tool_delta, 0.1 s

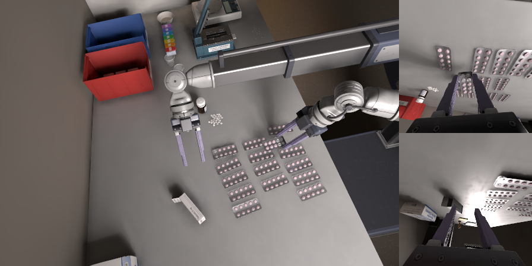R -99 710 319, 13 69 -72, 97 6 23, 44. L 183 750 391, -52 86 -2, 32 17 -93, 34. Camera 790, -10 86 50, 99 12 0

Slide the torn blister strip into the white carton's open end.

R469487533490498483500 L471508507510499484496
